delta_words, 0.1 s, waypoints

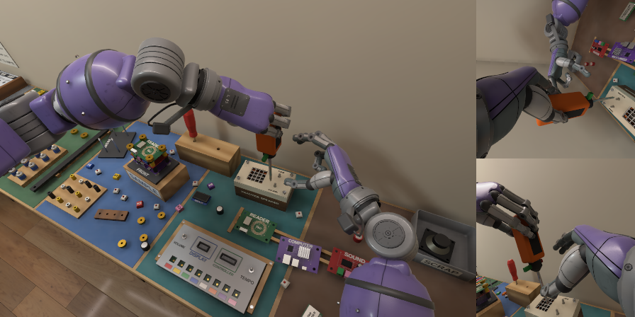R 88 422 374, -72 43 54, 31 -50 81, 77, tips 15 1 124, 24 93 126, 7 93 126, -10 40 66. L 27 341 400, 37 72 59, -84 -1 54, 36, tips 18 -25 128, 22 -76 129, 3 -75 131, -17 -73 125. Base. Camera 630, -5 74 68, 100 7 0

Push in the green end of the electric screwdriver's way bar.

R left 6 up 5 tipaway 1 cw 1 tipleft 5 close 1i500500500m500500500r500500499 L right 5 up 1 near 7 cw 1 close 14t496460487i500514499m501514497r503515496 B500500500
